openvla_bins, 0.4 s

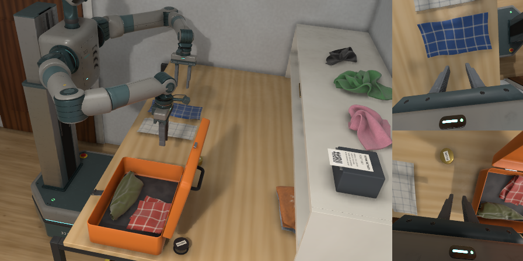R -132 39 1556, -6 82 57, -18 55 -81, 28. L -76 -241 2046, -9 90 42, -98 -15 12, 50. Base. Camera 1068, 6 -82 -57

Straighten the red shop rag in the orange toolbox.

128 126 129 128 128 128 56 128 127 130 127 128 128 99 128 112 128
